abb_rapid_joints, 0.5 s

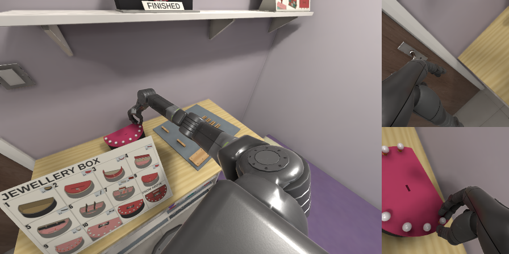R joints 61 23 -33 45 52 -63 -24, 682 -274 97, 0 -3 -100, 90 44 -1, 17, tips 15 31 124, 24 63 125, 7 63 125, -10 40 64, -22 39 58. L joints 86 40 -57 45 82 -74 -27, 658 378 281, -1 0 -100, -89 45 1, 96, tips 15 13 123, 23 -104 125, 6 -106 126, -10 -40 66, -21 -39 59. Torso joints 314. Base. Head -47 43. Camera 63 -60 629, 47 -54 -70, -73 -68 2
T_ROB_R: MoveAbsJ [61.4,22.9,-32.7,45.3,52.4,-62.6,-24.5], vmax, fine, tool0;
T_ROB_R: g_MoveTo 16.8;
T_ROB_R: Set_thumb [14.6,31.1,124.3];
T_ROB_R: Set_index [24.1,62.7,125.3];
T_ROB_R: Set_middle [6.6,63.1,125.2];
T_ROB_R: Set_ring [-9.9,40.2,64.0];
T_ROB_R: Set_little [-21.8,39.0,58.4];
T_ROB_L: MoveAbsJ [85.8,40.0,-57.2,45.2,81.8,-74.1,-26.5], vmax, fine, tool0;
T_ROB_L: g_MoveTo 96.0;
T_ROB_L: Set_thumb [14.7,12.6,122.8];
T_ROB_L: Set_index [23.3,-103.9,124.9];
T_ROB_L: Set_middle [6.2,-106.2,125.6];
T_ROB_L: Set_ring [-9.8,-39.9,65.7];
T_ROB_L: Set_little [-21.3,-39.3,59.5];
Set_torso [313.8];
Set_base [0.0,0.0,0.0];
Set_head [-47.3,43.3];

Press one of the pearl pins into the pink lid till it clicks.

T_ROB_R: MoveAbsJ [62.7,23.6,-32.5,47.5,52.2,-65.4,-22.9], vmax, fine, tool0;
T_ROB_R: g_MoveTo 16.4;
T_ROB_R: Set_thumb [14.6,30.8,124.3];
T_ROB_R: Set_index [24.1,62.2,125.4];
T_ROB_R: Set_middle [6.5,63.4,125.2];
T_ROB_R: Set_ring [-9.9,40.2,66.0];
T_ROB_R: Set_little [-20.8,39.0,59.4];
T_ROB_L: Set_thumb [14.8,12.6,122.7];
T_ROB_L: Set_index [23.3,-105.4,125.0];
T_ROB_L: Set_middle [6.1,-106.4,125.6];
T_ROB_L: Set_little [-21.1,-39.3,59.4];
Set_base [0.1,0.0,0.0];
